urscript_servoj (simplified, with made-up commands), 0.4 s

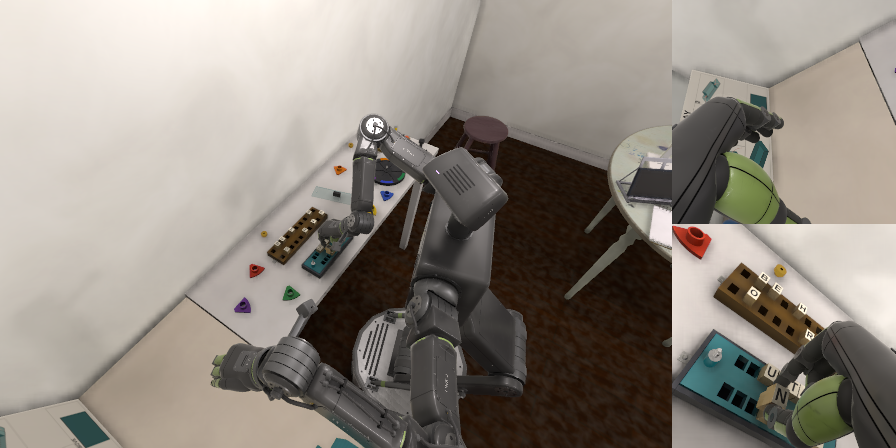R joints 112 15 -117 126 -116 84 -50, 397 -41 83, 3 -1 -100, 96 -27 3, 6, tips 15 32 124, 17 60 125, 7 45 63, -10 42 56, -22 42 51. L joints 29 109 7 94 109 -87 6, 349 491 380, 0 0 -100, -100 0 0, 96, tips 15 12 123, 21 -106 124, 4 -106 125, -13 -107 122, -28 -104 102. Torso joints 345. Base. Camera 131 643 1087, 21 -60 -77, -94 -33 0
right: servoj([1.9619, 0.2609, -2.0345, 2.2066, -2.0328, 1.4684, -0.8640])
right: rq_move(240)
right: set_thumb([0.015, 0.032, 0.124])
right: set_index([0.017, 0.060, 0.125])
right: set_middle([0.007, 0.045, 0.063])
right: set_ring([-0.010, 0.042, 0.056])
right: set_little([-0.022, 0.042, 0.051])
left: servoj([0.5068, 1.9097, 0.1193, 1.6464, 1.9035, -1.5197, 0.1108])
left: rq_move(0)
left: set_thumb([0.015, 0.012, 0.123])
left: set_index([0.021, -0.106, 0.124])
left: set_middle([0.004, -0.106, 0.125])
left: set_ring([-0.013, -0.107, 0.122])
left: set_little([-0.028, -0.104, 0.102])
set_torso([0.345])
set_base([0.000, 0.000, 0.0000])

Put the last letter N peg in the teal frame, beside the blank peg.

right: servoj([1.9451, 0.2527, -2.0403, 2.1913, -2.0325, 1.4695, -0.8526])
right: rq_move(255)
right: set_thumb([0.017, 0.047, 0.119])
right: set_index([0.019, 0.045, 0.120])
right: set_ring([-0.011, 0.043, 0.056])
set_base([0.000, 0.000, 0.0001])
